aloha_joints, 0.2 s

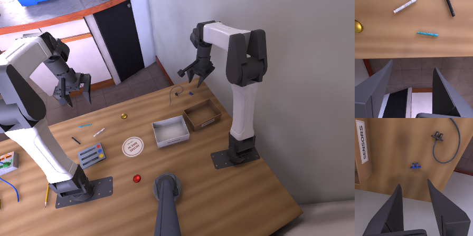R joints 6 29 78 72 90 59, 434 -224 76, 1 0 -100, 80 61 1, 48. L joints 1 24 77 79 90 -1, 396 296 111, 0 -1 -100, 4 100 -1, 75. Camera -92 -16 632, 52 -12 -84, -23 -97 0
[0.013, 0.427, 1.345, 1.373, 1.566, -0.023, 1.00, 0.102, 0.505, 1.367, 1.255, 1.572, 1.022, 0.64]

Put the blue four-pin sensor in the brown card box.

[0.013, 0.427, 1.345, 1.373, 1.566, -0.023, 1.00, 0.113, 0.511, 1.458, 1.159, 1.575, 1.156, 0.64]
